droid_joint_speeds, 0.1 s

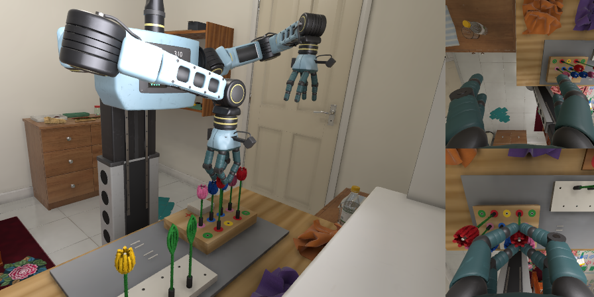R joints 92 25 -105 107 -93 76 -8, 400 -36 199, 0 0 -100, 1 -100 0, 0, tips 19 -9 129, 19 6 129, -19 7 129, -19 -7 129. L joints 135 67 -118 108 -70 98 -52, 428 315 405, 0 0 -100, 0 -100 0, 112, tips 19 66 131, 19 -66 131, -19 -66 131, -19 66 131. Torso joints 784. Base. Camera 825 -554 465, -61 74 -27, 76 65 7

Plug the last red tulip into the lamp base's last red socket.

[0.00, 0.00, 0.00, 0.00, 0.00, 0.00, 0.00, 0.78, -0.001, -0.010, -0.002, 0.000, 0.000, 0.000, 0.000, 0.000, 0.000, 0.000, 0.000, 0.000, 0.00, 0.00, 0.00, 0.00, 0.00, 0.00, 0.00, 0.00, 0.000, 0.000, 0.000, 0.000, 0.000, 0.000, 0.000, 0.000, 0.000, 0.000, 0.000, 0.000, 0.000, 0.000, 0.000, 0.00]
